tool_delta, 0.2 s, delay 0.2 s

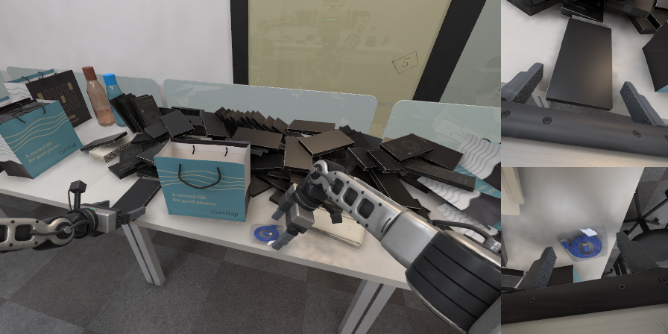R 70 500 421, -47 88 4, -7 0 -100, 86. L -370 500 502, 19 49 85, 98 0 -22, 110. Camera 524, 0 58 82, 100 0 0

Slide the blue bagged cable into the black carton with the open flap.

R502499503500500500500 L497500501500500500500
